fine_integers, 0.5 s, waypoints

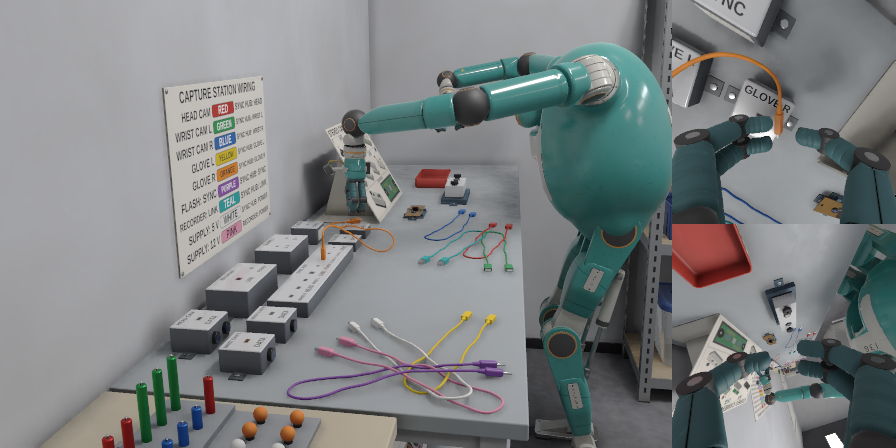R 415 -309 1002, -12 74 -67, -97 7 25, 25, tips 0 -22 129, 12 20 130, -12 21 130. L 615 349 859, 6 -1 -100, 43 -90 3, 22, tips 0 20 129, 12 -19 131, -12 -19 130. Base. Camera 210 2141 1275, 24 -94 -24, -97 -24 -3
41533,-30862,100222,-16297,19494,9761,2529,0,-2169,12933,1152,2040,13038,-1151,2100,13036,61518,34912,85901,30388,6919,806,2161,0,1998,12930,1152,-1878,13055,-1151,-1870,13013,0,0,0

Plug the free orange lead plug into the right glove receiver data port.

41493,-30866,100242,-16294,19491,9765,2550,0,-2250,12927,1151,2030,13046,-1151,2076,13024,61230,35084,82514,30383,7068,969,2150,0,2018,12941,1152,-1924,13037,-1151,-1896,13027,-10,-1,0
